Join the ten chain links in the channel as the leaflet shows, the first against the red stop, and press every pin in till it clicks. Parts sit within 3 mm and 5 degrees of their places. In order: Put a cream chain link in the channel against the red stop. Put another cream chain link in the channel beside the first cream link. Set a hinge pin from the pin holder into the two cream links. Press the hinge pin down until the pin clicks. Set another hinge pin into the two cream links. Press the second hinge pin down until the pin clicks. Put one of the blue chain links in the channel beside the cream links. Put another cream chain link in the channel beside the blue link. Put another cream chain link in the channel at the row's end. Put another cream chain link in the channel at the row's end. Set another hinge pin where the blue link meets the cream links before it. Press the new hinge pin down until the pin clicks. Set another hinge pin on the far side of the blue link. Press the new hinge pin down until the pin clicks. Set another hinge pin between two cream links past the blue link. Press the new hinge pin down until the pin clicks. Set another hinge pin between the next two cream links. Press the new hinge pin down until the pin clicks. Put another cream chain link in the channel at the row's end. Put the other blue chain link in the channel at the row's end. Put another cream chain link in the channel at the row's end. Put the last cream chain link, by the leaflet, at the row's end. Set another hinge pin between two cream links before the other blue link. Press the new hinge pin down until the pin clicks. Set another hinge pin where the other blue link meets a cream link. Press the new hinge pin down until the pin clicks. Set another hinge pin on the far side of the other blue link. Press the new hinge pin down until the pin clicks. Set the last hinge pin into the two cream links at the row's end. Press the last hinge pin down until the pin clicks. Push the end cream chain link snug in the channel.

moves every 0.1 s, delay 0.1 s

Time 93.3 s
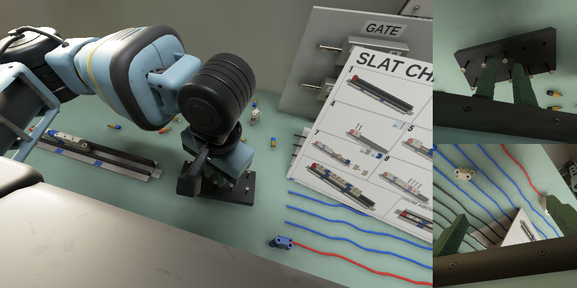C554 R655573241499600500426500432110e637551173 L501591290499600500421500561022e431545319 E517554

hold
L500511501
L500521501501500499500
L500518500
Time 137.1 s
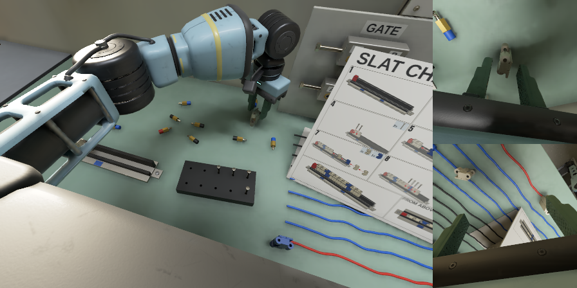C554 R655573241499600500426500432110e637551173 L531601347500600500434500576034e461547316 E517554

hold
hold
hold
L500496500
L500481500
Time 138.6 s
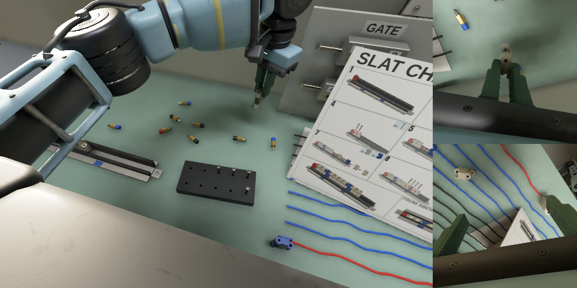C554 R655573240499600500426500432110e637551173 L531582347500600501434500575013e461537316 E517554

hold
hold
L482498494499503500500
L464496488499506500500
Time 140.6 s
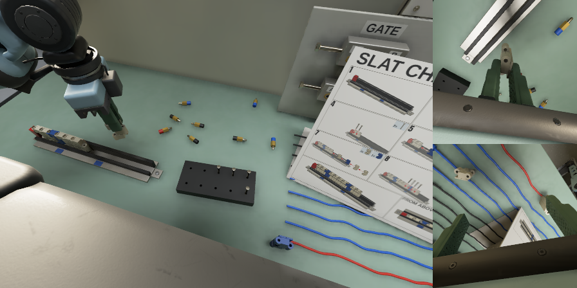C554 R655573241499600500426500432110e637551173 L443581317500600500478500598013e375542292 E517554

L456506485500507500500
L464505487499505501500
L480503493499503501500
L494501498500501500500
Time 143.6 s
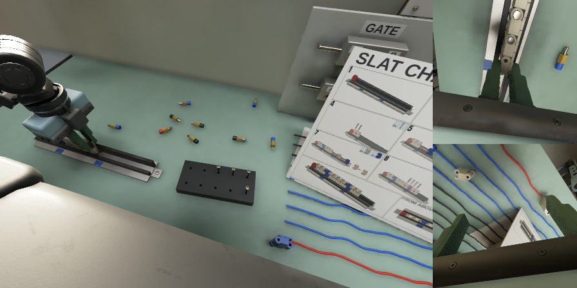C554 R655573241499600500426500432110e637551173 L421599317500600500532500595018e361541269 E517554

hold
L503491499
L509477498
L522474495500500500510
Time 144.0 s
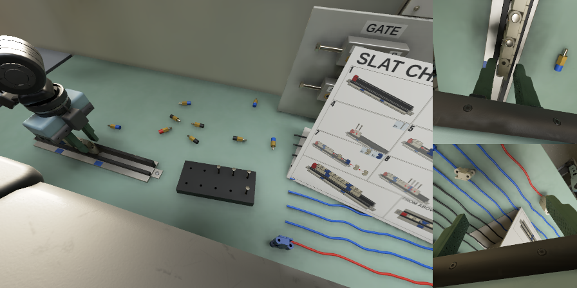C554 R655573241499600500426500432110e637551173 L421598317500600500532500595026e361541269 E517554

L538482491e514502529
L548491488e521503537
L551495487500500501500e527504542
L552498485
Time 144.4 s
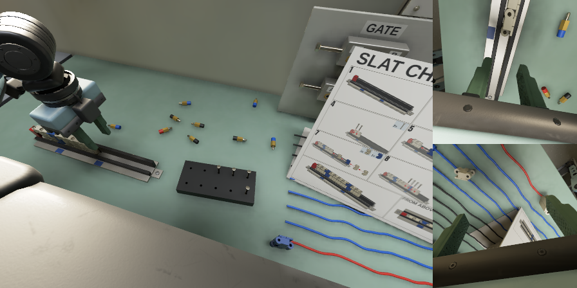C554 R655573241500600500426500432110e637551173 L436590314500600500531500595036e367542280 E517554

L551498484
L551498483
L550499482
L550499481e550501535
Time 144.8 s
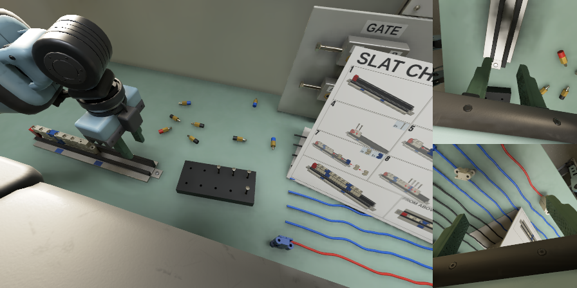C554 R655573240500600500426500432110e637551173 L458588307499600500531500595036e383545299 E517554

L549499479e552499531
L549499477501499500500e554500528
L548500476e558501523
L546501475e559500517
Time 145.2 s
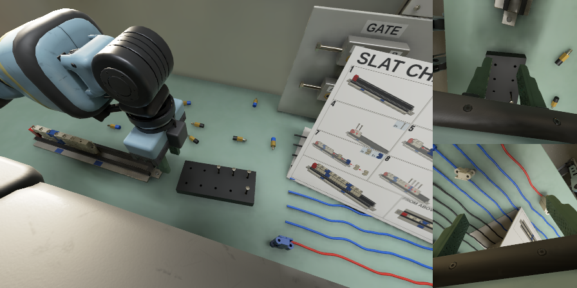C554 R655573240500600500426500432110e637551173 L480588297499600500531500595036e406545313 E517554

L546501473e558500513
L545501471e559500508
L543502470e558500503
L543502469
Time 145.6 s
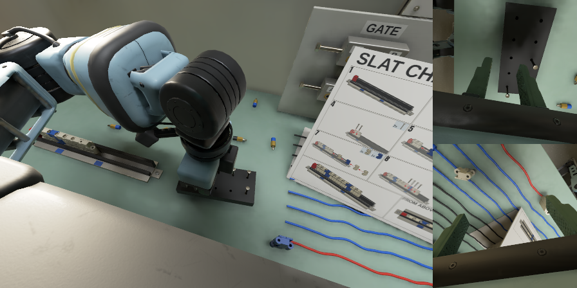C554 R655573241500600500426500432110e637551173 L500589286499600500530500595036e432545320 E517554

L543503468
L543504468
L544504470
L541503474
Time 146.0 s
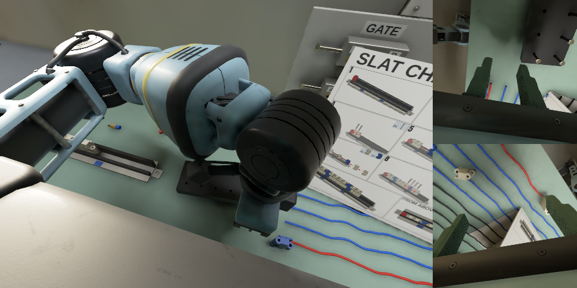C554 R655573241500600500426500432110e637551173 L519590272499600500530500595036e458545317 E517554

L536503478
L526503485
L512501494
L502500499
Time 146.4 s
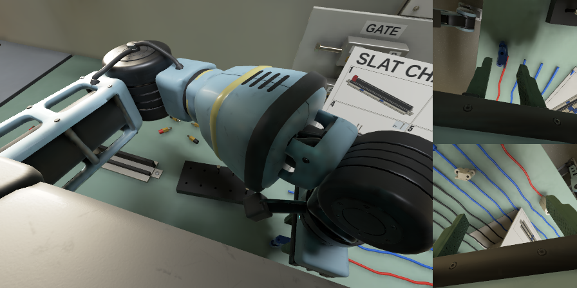C554 R655574241499600500426500432110e637551173 L534591263499600500531501595036e475546311 E517554

hold
hold
hold
L500516500501497500500
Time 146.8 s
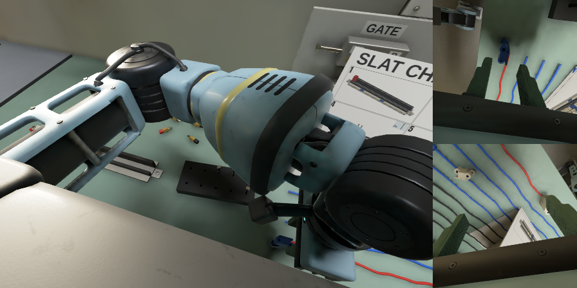C554 R655573241499600500426500432110e637551173 L535591262500600500530500595036e476546311 E517554

L499530499501495500500
L499525499
L500510500
L500503500
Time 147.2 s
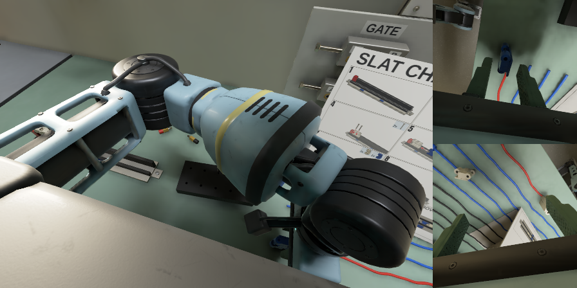C554 R655573241499600500426500432110e637551173 L535600262500600500526500596036e475550310 E517554

L500501500
hold
L500499500500500500464
hold
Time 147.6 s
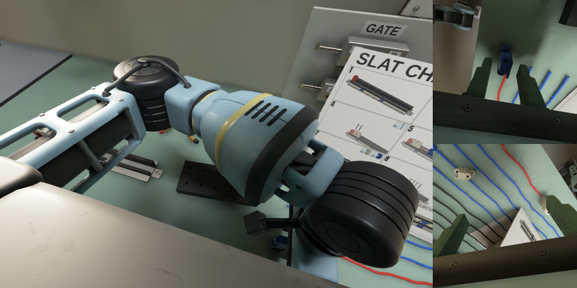C554 R655573241499600500426500432110e637551173 L535600262500600500526500596036e475551310 E517554

L500500500
hold
L500497500
L500481500e501487501
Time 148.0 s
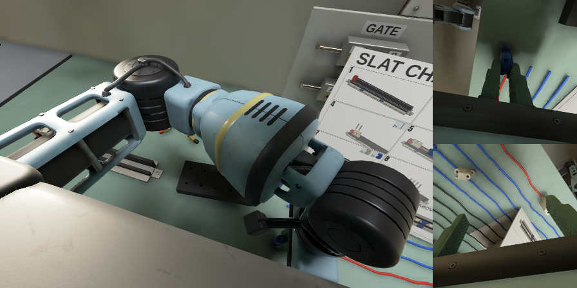C554 R655573241499600500426500432110e637551173 L535600262500600500526500596013e475551310 E517554

L500464500e502478501
L500458499e502471501
L500462499e501465500
L500476500e499473500
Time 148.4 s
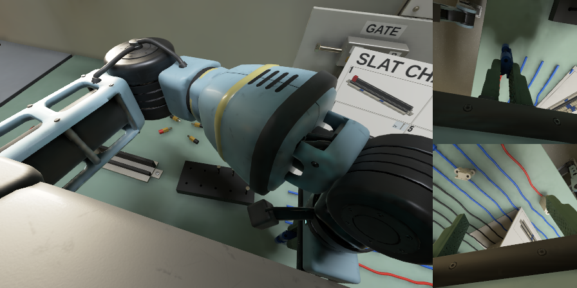C554 R655573241499600500426500432110e637551173 L535588262500600500526500596013e476542311 E517554

Le499489500
L500500500
hold
L498500501
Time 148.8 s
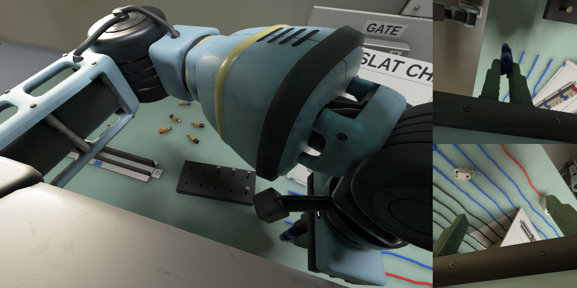C554 R655573240499600500426500432110e637551173 L534582262500600501526500596013e476535310 E517554

L483498509500498499500
L467496519499496499500
L457495527499495500500
L454496529500495501500
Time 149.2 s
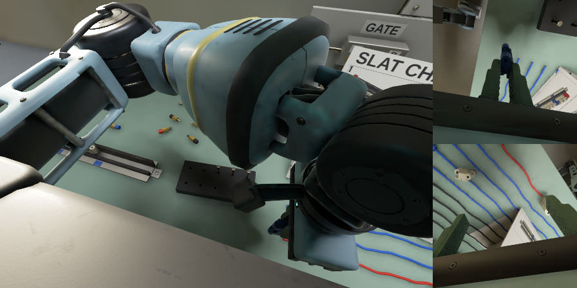C554 R655573241499600500426500432110e636551173 L527581266501600500523500597013e468535314 E517554

L454496529500494501500
L453497530500494501500
L453497530500495500500e436500504
L453498530500495500500
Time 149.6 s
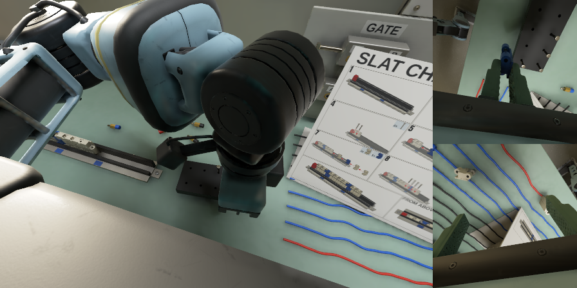C554 R655573240499600500426500432110e637551173 L507579279501600500515500599013e443537320 E517554

L453498530500494501500
L453499529500494501500
L453500528500495500500
L451501527500495500500
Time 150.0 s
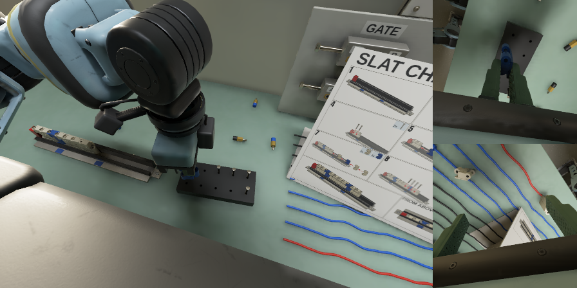C554 R655574241499600500426500432110e637551173 L487579291501600500507500600013e415538317 E517554

L450501526500495500500
L450502523500495500500
L449504520500494501500
L448505517500494501500e453499460
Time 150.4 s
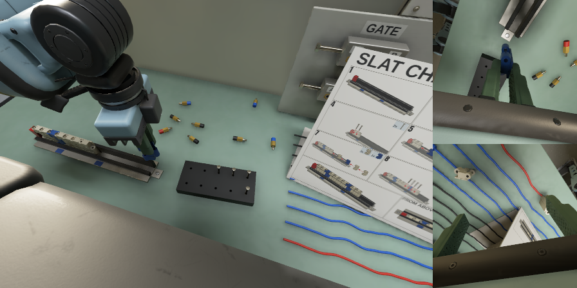C554 R655573241499600500426500432110e637551173 L465579303501600500499500600013e390541305 E517554

L447506513500495500500e456496455
L448507509500495500500
L453508504500495500500
L461507501500496500500
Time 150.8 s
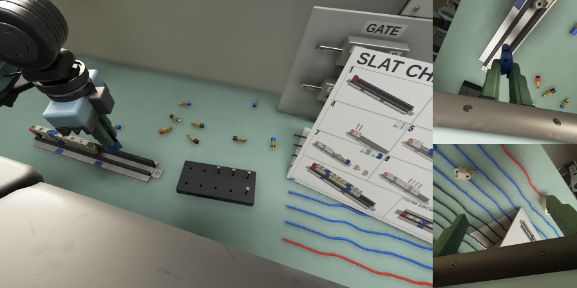C554 R655573240499600500426500432110e637551173 L442582308501600499491501600013e370540285 E517554

L478504500
L493501500
hold
hold
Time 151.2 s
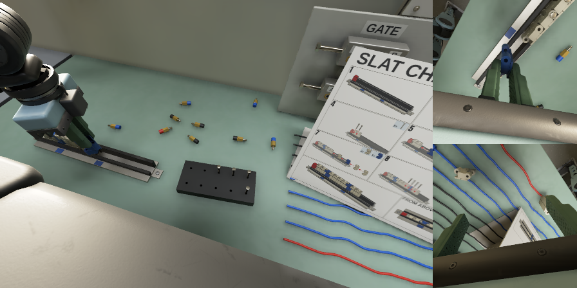C554 R655573241499600500426500432110e637551173 L432584309501600500487501599013e363540274 E517554

L501503504500511500500
L501506507500522500500
L500508509500526501500
L500509509501526501500
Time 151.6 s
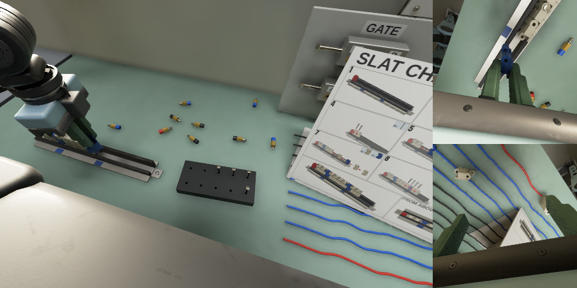C554 R655573241499600500426500432110e637551173 L432585310501600499504501600013e364541275 E517554

L500515506501518500500
L499521503501508500500
L499519503500503500500
L501514503
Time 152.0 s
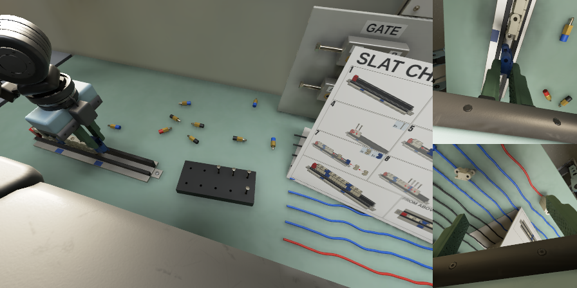C554 R655573241499600500426500432110e637551173 L432592313500600500530500595013e364542276 E517554

L501514502
L500516502
L498511502
L497504503
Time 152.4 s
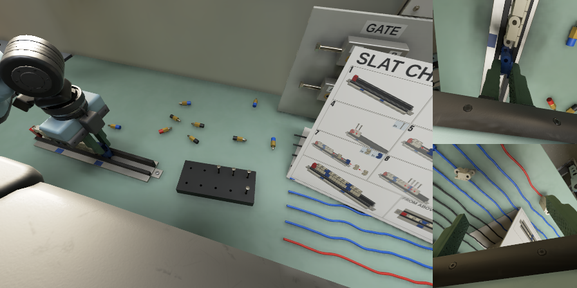C554 R655573241499600500426500432110e637551173 L432598313500600499531501595013e365543277 E517554

L493503504
L489503505
L488503506
L489503505
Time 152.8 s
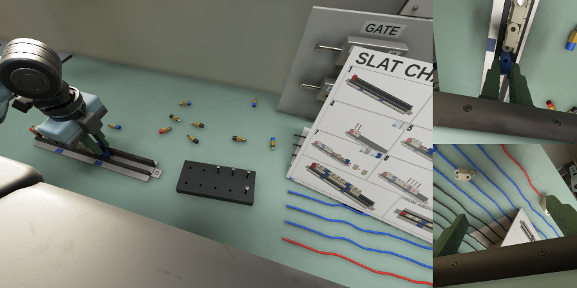C554 R655573241499600500426500432110e636551173 L429598314500600499531500595013e363543275 E517554

L492503504
hold
hold
hold
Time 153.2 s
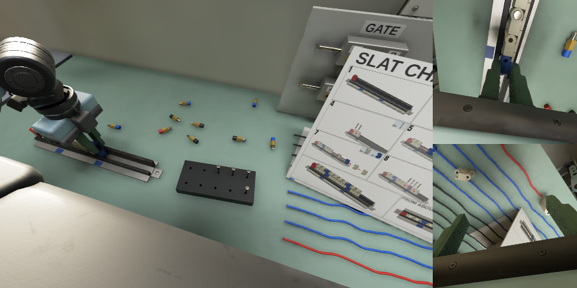C554 R655574241499600500426500432110e636551173 L427598315500600499532500595013e362542273 E517554

L497503502501499500513
hold
hold
hold
R506504501500493500500 L500490500
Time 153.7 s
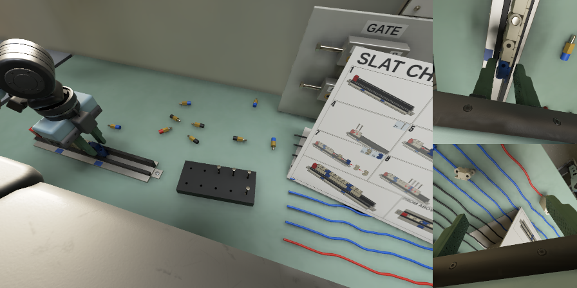C554 R655573240499600500426500432110e637551173 L427599315500600500531500595026e362542272 E517554

R516511503500480500500 L500474500
R524517504500469499460 L496461498
R529519505500463499460 L490456495
R530520506500461499460 L486458494
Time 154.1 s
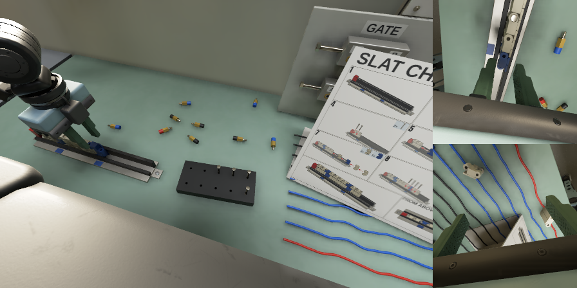C554 R661577242499600500447500415108e637550174 L426589315500600501531499595026e362541272 E517554

R530520506501461499460 L487464495
R528518505501463499460 L492475497
R524515505500468499471 L496489498
R517510504500478499500
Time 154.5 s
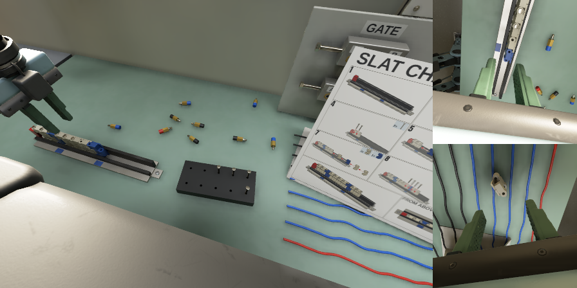C554 R673586244499600500502500400050e638546177 L421574313500600501531499595026e361538269 E517554

R507505502
R501501501501498499500
R500500500
hold
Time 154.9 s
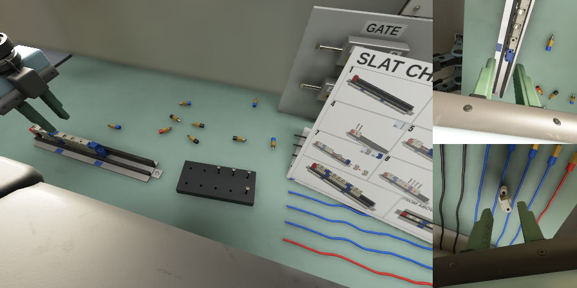C554 R678589245500600500521500402035e639544179 L420573313500600500531500595026e361538268 E517554

R500506500500498500500
R499516501500495500500
R499524501499495500500
R500524501499497500500
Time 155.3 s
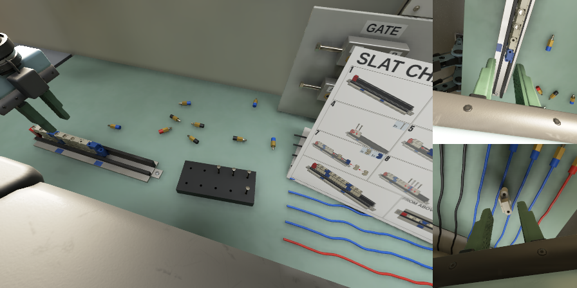C554 R678592245500600500525500403035e639544179 L420574313500600500531500595026e361538268 E517554

R500517501500498500500
R500510500
hold
R500501500
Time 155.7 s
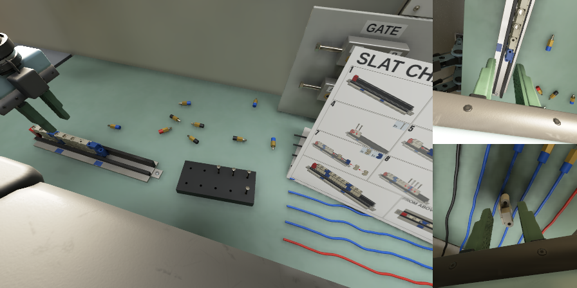C554 R677600245500600500528500404035e639545179 L420574313500600500531500595026e361538268 E517554

R500500501500500500464
hold
hold
hold
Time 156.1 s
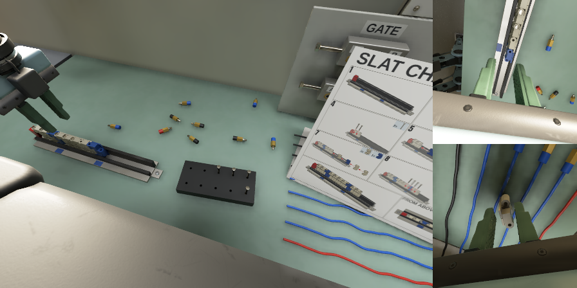C554 R677600246500600500528500404020e639545179 L420574313500600500531500595026e361538268 E517554

hold
hold
R500497500
R500481499
R500464500
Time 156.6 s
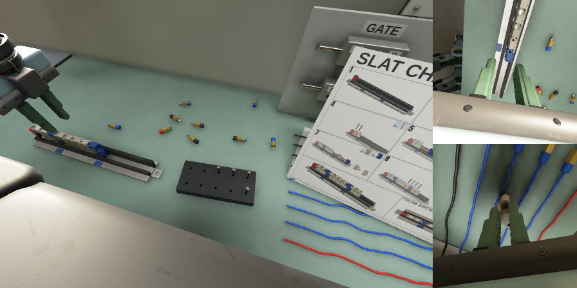C554 R677600246500600500528500404013e639545179 L420574313500600500531500595026e361538268 E517554

R499458500 L500500500
R499462500
R500477500
hold
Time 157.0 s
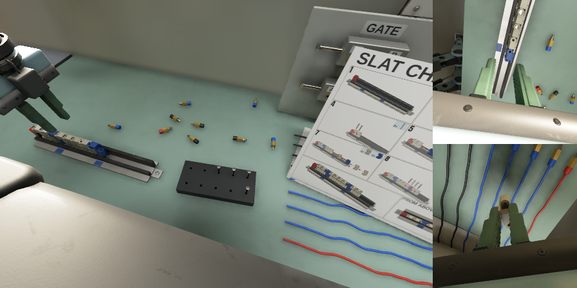C554 R677583246500600500528500404013e639542180 L420574313500600500530500595026e361538268 E517554

hold
hold
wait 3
R499499500
R498499501
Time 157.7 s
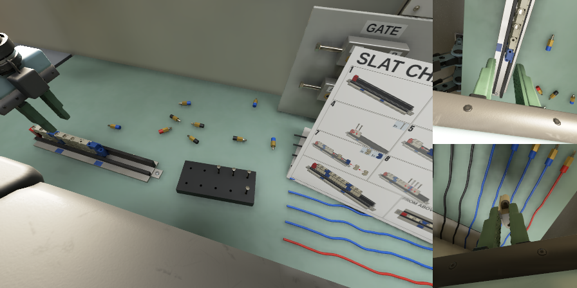C554 R677582246500600500528500404013e639542180 L420574313500600500531500595026e361538268 E517554

R498499503
R497499504
R496498504
R495498505
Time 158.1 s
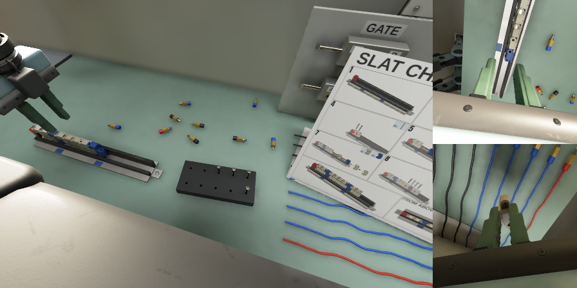C554 R676581247500600499528500404013e640541181 L420574313500600500531500595026e361538268 E517554

R494497505
R493497506
R493497506
R492496506
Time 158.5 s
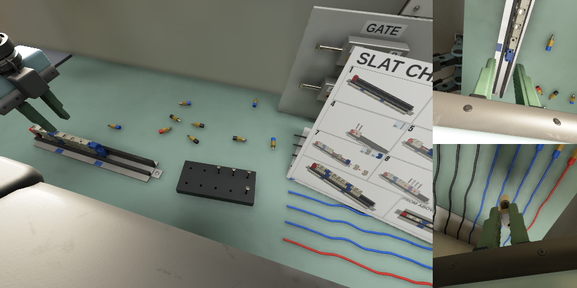C554 R674580249500600500528500404013e640540181 L420574313500600500531500595026e361538268 E517554

R492496506
R491495506
R491495506
R490495506e500495502
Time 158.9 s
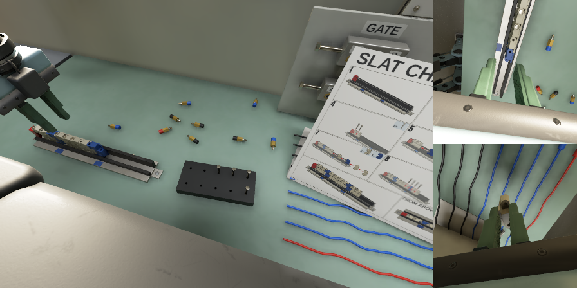C554 R670578252500600500528499404013e640539182 L420574313500600500531500595026e361538268 E517554

R490495505500501500500e501496501
R490494504e500498501
R489494503500501501500e500499501
R488493503501502501500e500499500
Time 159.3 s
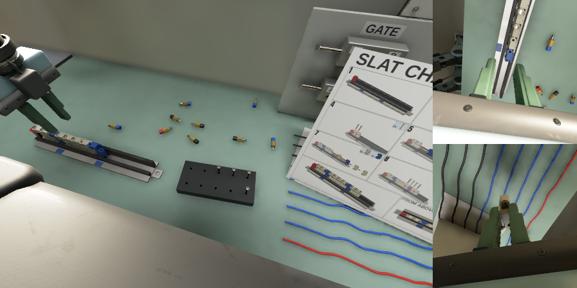C554 R665576254500600499527499404013e640538183 L420574313500600500531500595026e361538268 E517554

R486492502501502500500e500500499
R487493500500502500500e500502498
R491496498500502500500e500504499
R496499497500502500500e500504498
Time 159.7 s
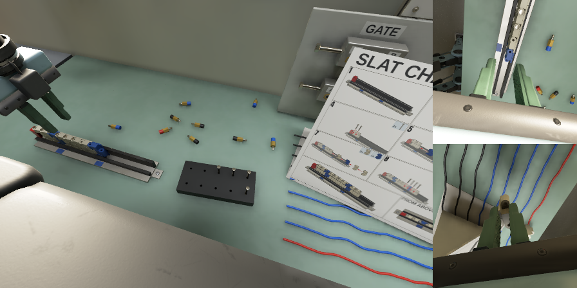C554 R660573254500600500524500403013e640538183 L420574313500600500531500595026e361538268 E517554

R499500499e500501499
R497499501e500499501
R495498500499501500500e500499501
R493497498500502500500e500503499
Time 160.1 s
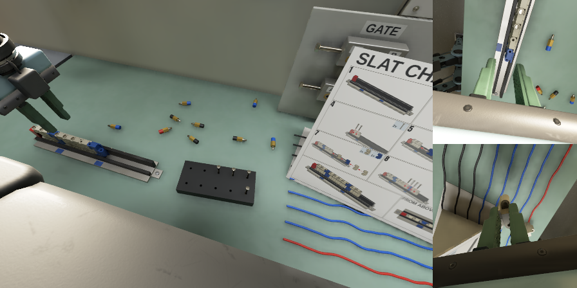C554 R659572254500600500523500403013e640538182 L420574313500600500530500595026e361538268 E517554

R492497497500502500500e499505497
R492498496500503500500e499507497
R492498495500503500500e496477488 Le500502501
R492499495500503501500e497493491
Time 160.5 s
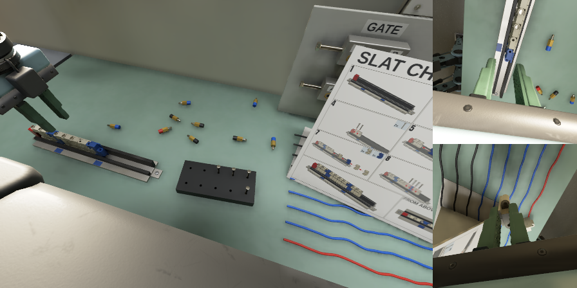C554 R655570252501600500519500402013e640540181 L420573313500600501530500595026e361538268 E517554

R490499494500504501500e498492490
R487500492500505500500
R485499490500506500500
R485498490500506500500
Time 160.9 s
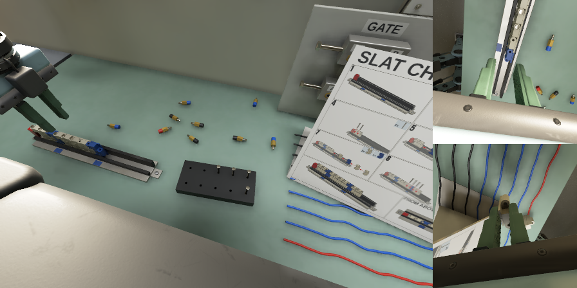C554 R654571251499600500516500401013e639539179 L420573313500600500531500595026e361538268 E517554

R485499490499505499500
R487500492499505499500
R491501495500503500500
R494502496500502501500
